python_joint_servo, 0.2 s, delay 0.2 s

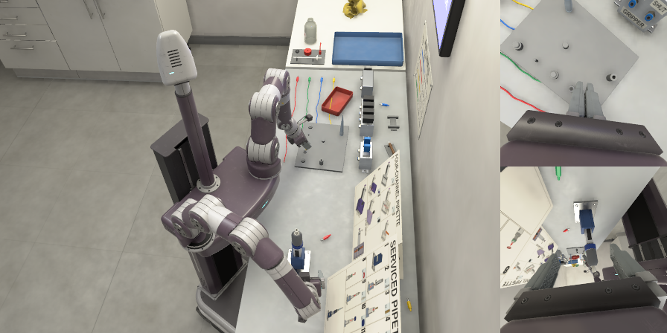R joints 0 42 27 72 -143 -77 29, 417 -55 226, -48 58 -66, -77 -64 -1, 94. L joints 113 23 62 89 113 24 12, 6 537 84, 25 38 -89, 83 -55 0, 6. Torso joints 779. Base. Camera 866 -647 1707, -47 44 -76, 76 64 -10
right.servo_j([-0.008, 0.735, 0.475, 1.258, -2.500, -1.348, 0.506])
right.gripper.move(0.094)
left.servo_j([1.969, 0.397, 1.081, 1.560, 1.972, 0.426, 0.203])
left.gripper.move(0.006)
torso.move(0.779)
base.move(0.000, 0.000, 0.000)

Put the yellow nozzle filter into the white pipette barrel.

left.servo_j([1.887, 0.251, 1.080, 1.753, 1.807, 0.462, 0.131])
left.gripper.move(0.007)
